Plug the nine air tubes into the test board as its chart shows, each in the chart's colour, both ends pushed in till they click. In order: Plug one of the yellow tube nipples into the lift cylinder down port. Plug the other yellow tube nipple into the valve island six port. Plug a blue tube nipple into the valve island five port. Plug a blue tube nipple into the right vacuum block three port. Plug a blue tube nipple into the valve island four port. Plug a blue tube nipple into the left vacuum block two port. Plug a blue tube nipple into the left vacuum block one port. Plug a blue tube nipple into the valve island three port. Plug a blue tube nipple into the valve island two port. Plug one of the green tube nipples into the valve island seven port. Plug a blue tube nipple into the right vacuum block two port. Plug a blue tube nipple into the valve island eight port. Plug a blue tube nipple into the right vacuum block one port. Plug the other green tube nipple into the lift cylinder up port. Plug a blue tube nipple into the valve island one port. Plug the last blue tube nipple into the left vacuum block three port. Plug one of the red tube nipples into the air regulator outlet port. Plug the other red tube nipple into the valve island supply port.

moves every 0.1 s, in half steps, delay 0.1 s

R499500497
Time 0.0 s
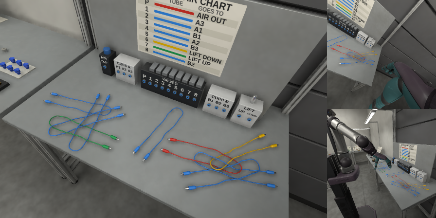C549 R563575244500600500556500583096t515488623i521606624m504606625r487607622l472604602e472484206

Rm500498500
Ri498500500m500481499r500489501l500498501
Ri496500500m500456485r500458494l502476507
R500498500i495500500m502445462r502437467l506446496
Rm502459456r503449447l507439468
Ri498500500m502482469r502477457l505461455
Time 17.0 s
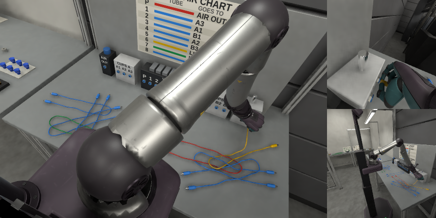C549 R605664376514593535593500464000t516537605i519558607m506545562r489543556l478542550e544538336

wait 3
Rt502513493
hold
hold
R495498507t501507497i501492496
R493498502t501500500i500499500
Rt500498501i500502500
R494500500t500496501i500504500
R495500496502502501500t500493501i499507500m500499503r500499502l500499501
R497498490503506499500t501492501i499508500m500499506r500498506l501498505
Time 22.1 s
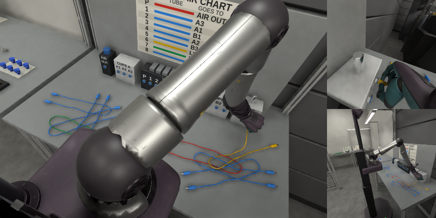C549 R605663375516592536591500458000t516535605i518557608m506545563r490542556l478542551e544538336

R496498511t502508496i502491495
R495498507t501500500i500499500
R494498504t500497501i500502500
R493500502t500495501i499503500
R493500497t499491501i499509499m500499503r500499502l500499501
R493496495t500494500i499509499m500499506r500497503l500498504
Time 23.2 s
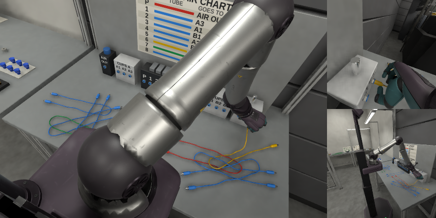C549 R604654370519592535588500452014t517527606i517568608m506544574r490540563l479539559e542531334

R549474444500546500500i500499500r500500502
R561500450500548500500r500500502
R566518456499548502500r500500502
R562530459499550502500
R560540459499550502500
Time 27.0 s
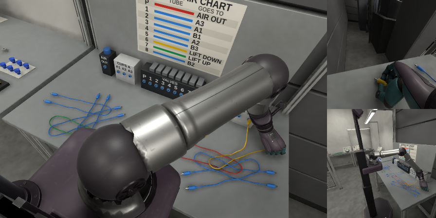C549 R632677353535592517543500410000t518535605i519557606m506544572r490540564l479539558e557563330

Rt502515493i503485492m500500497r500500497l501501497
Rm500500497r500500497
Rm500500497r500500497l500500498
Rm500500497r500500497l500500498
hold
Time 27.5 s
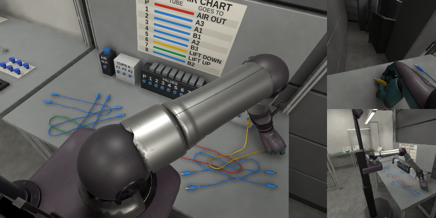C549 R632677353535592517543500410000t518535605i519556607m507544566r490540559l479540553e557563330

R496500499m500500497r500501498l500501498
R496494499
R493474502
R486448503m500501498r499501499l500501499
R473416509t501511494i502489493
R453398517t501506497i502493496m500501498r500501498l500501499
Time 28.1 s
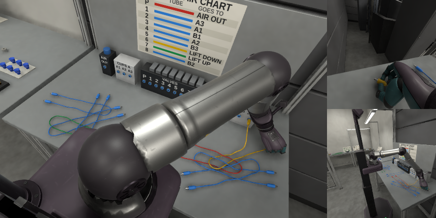C549 R631673354535592517543500410000t518535606i519556607m507544564r490541557l478541552e556557330

R426402528500498500500i500493496r500501499
R399418537500496500500r500502499e448404525
R379442542500492500500t502508496i499492495
R367462546500490500500t502510495i502490494
R363478547500486500500t502512494i503489493
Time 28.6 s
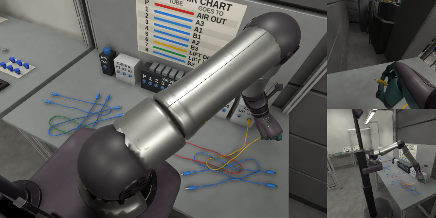C549 R612656361535592519546501411001t518535606i519556608m507545562r490543556l478542551e547539334

R362488549500484500500t501510495i501490494
R362492549500480500500t502511494i497489493
R362496549500478500500t503510495i496490494
R360496548500474500500t503506497i500494497
R360496548500472500500
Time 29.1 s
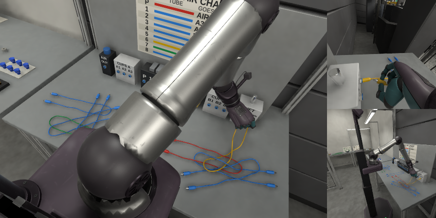C549 R588655370533592522556500417001t517535606i520556607m507545562r490543556l478542551e535531341

R360496548500468500500
R362496549500466500500
R363496547500464500500
R363498547499464502500
R362498549499464502500
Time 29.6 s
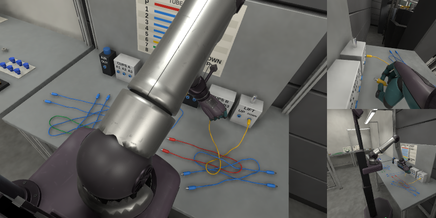C549 R558654381526592530574500433001t519534606i519557608m507545562r490543556l478542551e522527348

R364500549500464500500
R364504554500464500500
R372514556500464500500
R394534560500468500500
R422548565500474500500
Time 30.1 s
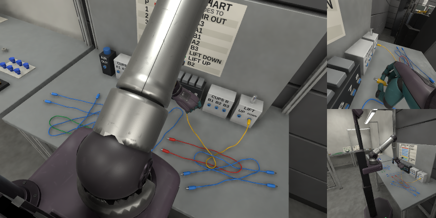C549 R532656393519592535588500453001t519534606i519557608m507545562r490543556l478542551e510529354

R458550559
R487536553
R500520534
hold
hold
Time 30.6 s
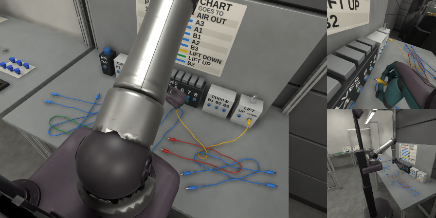C549 R527663402516592535591500459001t519534606i519557608m507545562r490543556l478542551e507537360

hold
hold
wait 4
R503498497
hold
hold
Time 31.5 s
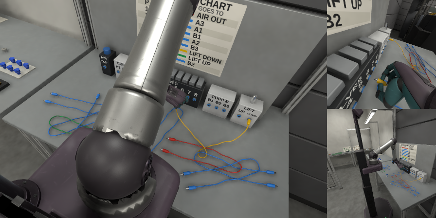C549 R527663402516592536591500459001t519534606i519557608m507545562r490543556l478542551e507537360

hold
hold
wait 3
R502500501492496504500
R502502505486494508500
R504502508486494508500
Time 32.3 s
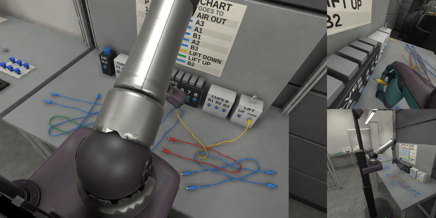C549 R527663403515593533592500460001t519534606i519557608m507545562r490543556l478542551e508537359

R504500508
R505500508
R507498511498498499500
R507498511
R508498514
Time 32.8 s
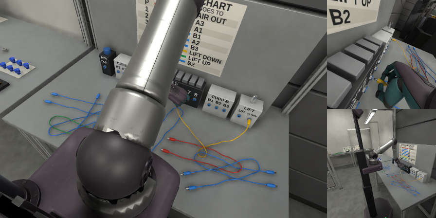C549 R528663405512595530592500462001t519534606i519557608m507545562r490543556l478542551e510538359

R507498515
R506498517
R507498520i501492495
R507498522t502508496i502490494
R507498520t502510495i502489493
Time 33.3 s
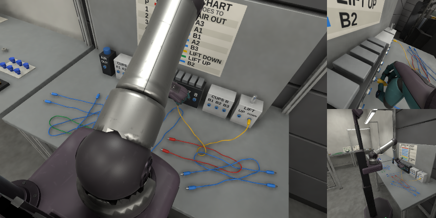C549 R529663407512595529592500462001t518535605i519557607m507545562r490543556l478542551e510539360

R506496519502500501500t503512495i502487493
R504496518t503513494i501485491
Rt504514493i503484490
hold
Ri503485490
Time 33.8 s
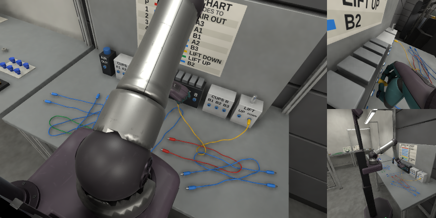C549 R530663409512595529592500461000t517535605i519557607m507545562r490543556l478542551e510540360

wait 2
R500496506t502507497i501492496
R499496504t500500501i500499500
R497498501t500498501i500502500
R496498499t500496501i499503500
Rt500494498i499508499m500499503r500499502l500499501
R496494492t500492500i499509499m500499506r500496503l501497503
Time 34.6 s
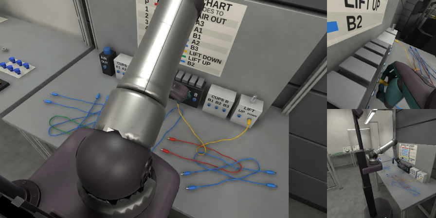C549 R529663409512595530592500462007t517531605i518562608m507545563r490543556l478542551e510539360

R496476483t500495501i499507500m500500507r500499505l501498505
R495456473500502500500i500502501m500500506r500499504l500499503
R508440450500508500500m500500506r500501505l500500502
R527434429500516500500i500499500l500500502
R553444411501526498500i500499500r500501503
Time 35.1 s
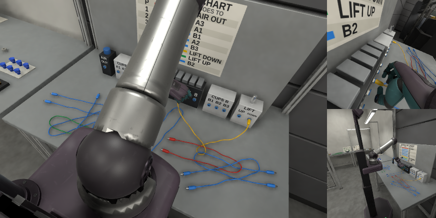C549 R529656403513595530591500459015t517526606i517568608m507544573r490541563l478539556e511531356

R575460402503532499500m500500501r500500502
R592480398503538499500l500500502
R598492398503542499500r500499501
R603500398501544498500r500499501
R604504400501546498500l501500501
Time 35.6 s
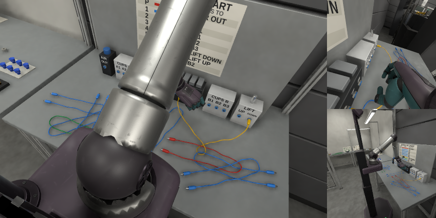C549 R544651386520594527580500440014t517526606i517567608m507544574r490541565l478539558e519525348

R602506404503548499500
R602506406503548499500
R601506408503548499500e548508473
R601506408501548498500
R598506409501548496500
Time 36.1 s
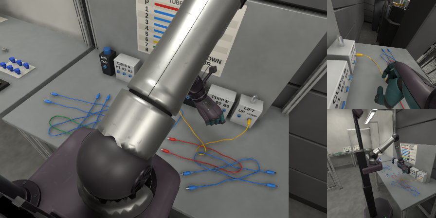C549 R567652366529593520555501416014t517526606i517567608m507544574r490540566l479539559e529525342

R599508407501548496500
R599508407501548496500
R602508406501548498500
R604510406501548498500
R604514405501546498500
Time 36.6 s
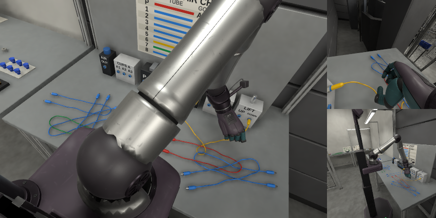C549 R586654348536593510525501403014t517526606i517567608m507544574r490540566l479539559e540529335

R602522404499544497500
R600530405499540497500
R591546410499536497500
R581560421501532498500
R562566438501524498500
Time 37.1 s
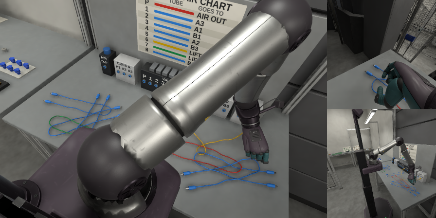C549 R604660331538592500500500400014t517526606i517567608m507544574r490540566l479539559e552539327

R543560454501516498500
R523542472
hold
hold
hold
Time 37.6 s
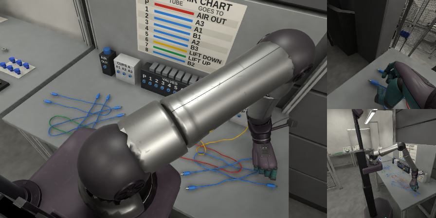C549 R612669324539592497491500400014t517526606i517567608m507544574r490540566l479539559e557547325

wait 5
R496498500
hold
hold
hold
hold
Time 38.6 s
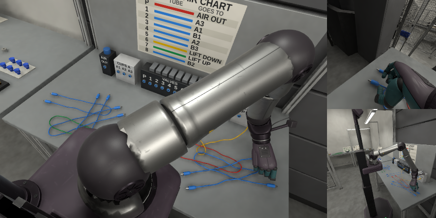C549 R611669324539592497491500400014t517526606i517567608m507544574r490540566l479539559e557547325

R508508496
R517518496
R524530494500498500500
R526536495
R519536494
R510532495
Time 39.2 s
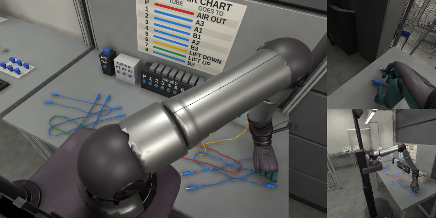C549 R615674324539592497492500400014t517526606i517567608m507544574r490540566l479539559e559553325

hold
R498510499
hold
hold
R498504499t500505500i500495500
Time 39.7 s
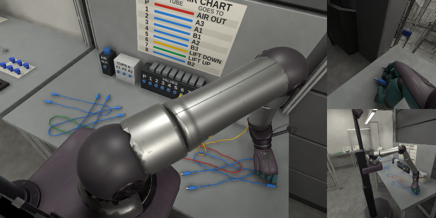C549 R616677323539592497492500400014t517527606i517567608m507544574r490540566l479539559e559556325

hold
hold
Ri500496501
Ri501496501
Rt500502501i501496501
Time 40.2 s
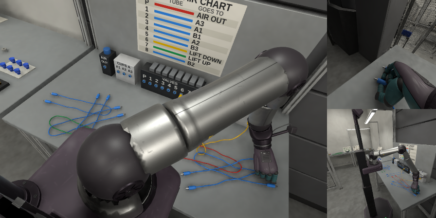C549 R616677323539592497492500400005t517532606i518560608m507544574r490540566l479539559e559556325

Rt500503500i500495500
Rt500504500i500495500
Rt500501499i500498499
Rt501508496i502493495m500500498r500500498l500500499
Rt502514493i503488492m500500497r500500497l500500497
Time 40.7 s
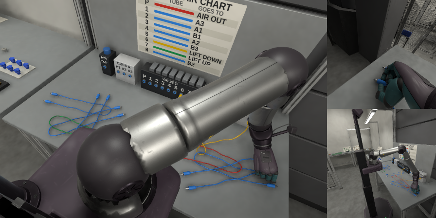C549 R616677323539592497492500400002t518533605i519557607m507544573r490540566l479539559e559556325

Rt502516492i503486491m500500497
Rm500500497r500500497l501501497
Ri503486493m500500497r500500497l501501498
Rm500500497l501501498
Rm500500497r500500497l500500498
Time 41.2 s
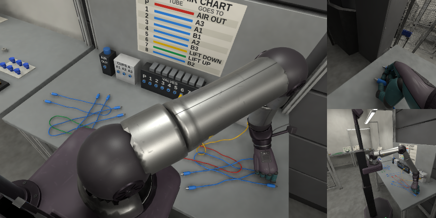C549 R616677323539592497492500400000t518535605i519556607m507544568r490540561l479540555e559556325

hold
Rt501515492i503486492m500500497r500501497l500500498
hold
R498500499m500500497l500501498
R498494499m500501498r499501499
R495474502
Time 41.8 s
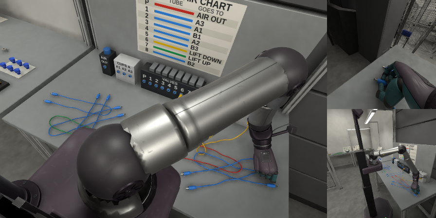C549 R616677323539592497492500400000t518535605i519556607m507544563r490541557l479541551e559556325

R490448505500498500500
R477416517498490499500t501511494i502489494m500500499r500501499l500501499e473424509
R460398528496482500500t501506497i502493497e458404516
R434402546492474499500i501494497r500501499
R414418559490470498500r500501499
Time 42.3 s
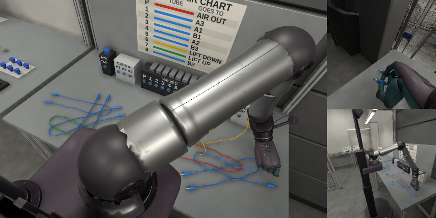C549 R610661328539592499502498400001t518535606i519557608m507545562r490542556l478542550e554542326

R395444574488466498500t501507497i501492496
R387464579488464498500
R382478582488462498500t501509496i502491495
R381488583488460498500t501508496i501492495
R379492583486458497500t501509495i501491495
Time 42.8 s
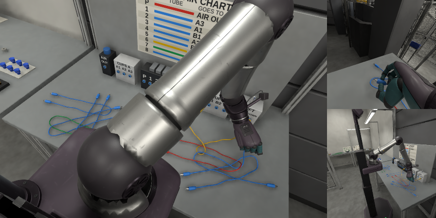C549 R588655344541591501526490404001t517535606i519556608m507545562r490543555l478542550e540532337

R380496585486456497500t501506497i501493497
R380496585487456495500
R381496583488456493500
R381498583488456493500i500493496
R381498583488454491500
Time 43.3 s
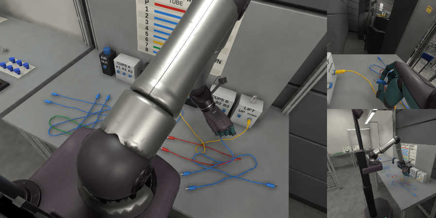C549 R567654360543590505550481416001t517534606i520557608m507545562r490543555l478542550e525532349

R381498583488454491500
R381498583490454492500
R381496583491456490500
R384496582491458490500
R383498584493460491500
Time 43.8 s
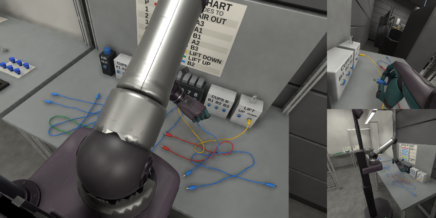C549 R542654379546588513573471438001t517534606i518557608m507545562r490543555l478542550e508535358

R383500584493462491500
R386506587495464492500
R392514588495466490500
R414532585496472492500
R442548581498478493500
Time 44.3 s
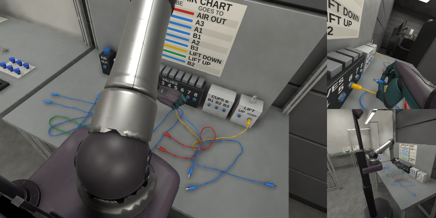C549 R523656395547586519582464456001t517534606i518557608m507545562r490543555l478542550e493542365

R474548569500486496500
R497538554t501507496
R506520534500496500500t501509495i502491494m500500501l500500501
Rt501506497i501493496
hold
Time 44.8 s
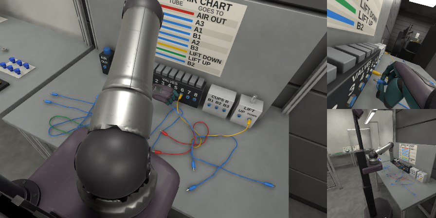C549 R520663406548585521584462462001t517535606i519556608m507545563r490543555l478542551e489552368

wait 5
R501498496
R504498495
hold
hold
hold
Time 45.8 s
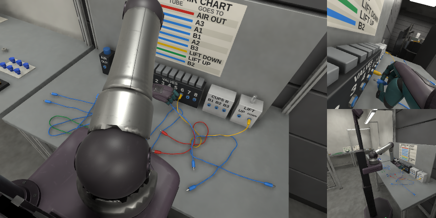C549 R520663405547585522585463462001t517534606i519557608m507545563r490543555l478542551e489551368

hold
hold
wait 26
R501500503503506499500
R502502505505512498500
R504502508505512498500
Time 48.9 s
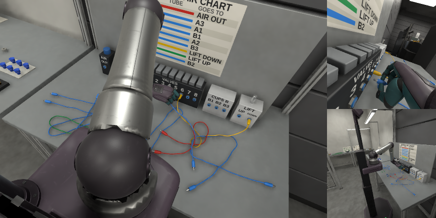C549 R520663406549585521583462459001t517534606i519557608m507545563r490543555l478542551e489552368

R504500508
R505500508
R505498510500502500500
R507498511
R507498515
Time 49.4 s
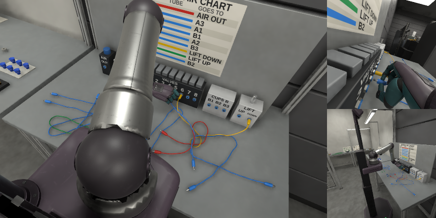C549 R521663409550584520582462456001t517534606i519557608m507545563r490543555l478542551e490554368

R507498515
R508498518
R507498520t501507496
R507498522t502509495i502491495
R506498519t502510495i502489494
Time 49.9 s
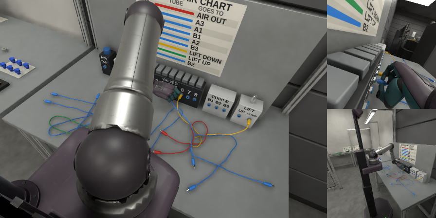C549 R522663411550584520581462456001t516535605i518557607m507545563r490543555l478542551e490556369

R506498517t503512495i503487493
R505498515t503513494i503486492
R504500512t504514492i504484490
hold
hold
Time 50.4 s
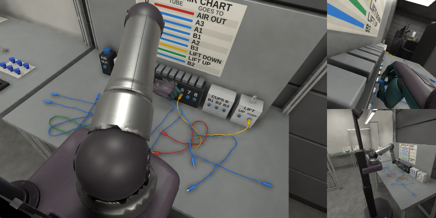C549 R523663412550584520581462456000t516536605i518557608m507545563r490543555l478542551e490557369

R503498510t504514493
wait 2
R500498506t502507497i502491496
R499498502t500500499i500499500
R498498499t500498501i500502500
R497500497t500495501i499504500
R496500492t500493499i499508499m500499503r500499502l500499501
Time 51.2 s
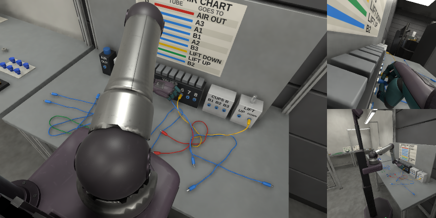C549 R522663413550584520582462456004t516534605i518561608m507545563r490543555l478542551e490557369

R495496492t501493500i499508499m500499506r500498506l501498505
R488478487t501496501r500499504l501499503e489478496
R480458480500502500500i500501500m499500506r500497504l501498505
R489442455501508503500m499500505r500499505l501499504
R507436430502518505500m500500505
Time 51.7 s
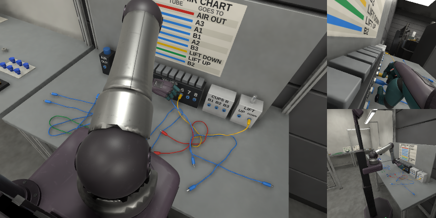C549 R520657409550585520581463455013t517527606i517567607m506544572r490540563l479539558e489551368

R540450406504528506500r500501503l500500502
R565468394505534508500r500500502l500500501
R585488389505540508500l500500501
R595498390507542509500
R598504392507546509500
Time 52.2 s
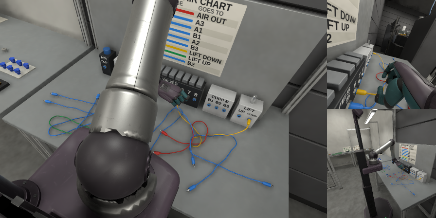C549 R533653388549587512570469435013t517527606i517567608m507544574r490540566l479539559e500540363

R599506396507546509500
R598508398509548510500
R596508399509548510500
R594508403510548508500
R592508404510548508500
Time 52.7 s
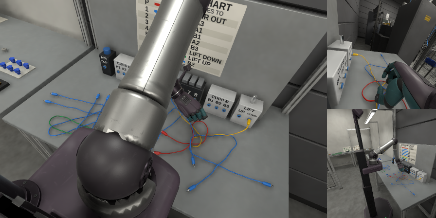C549 R550654371546589503550477416013t517527606i517567608m507544574r490540566l479539559e516536356

R592510404511548506500
R592510404512548507500
R592508404513548505500
R592508404513548505500
R592508402512548502500
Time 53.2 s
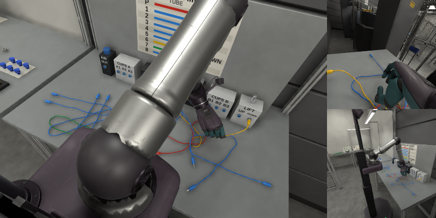C549 R568656352542591496521486403013t517527606i517567608m507544574r490540566l479539559e531535346

R595510401512546502500e569502443
R598510398513546500500
R599512396513546500500
R600516394513544500500
R599522396511542500500
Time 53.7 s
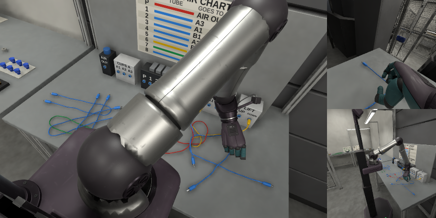C549 R587659333539592490490494401013t517527606i517567608m507544574r490540566l479539559e545536334

R594534399511538500500
R586542406510532497500
R568548423507524498500
R550548442505516498500
R528536466
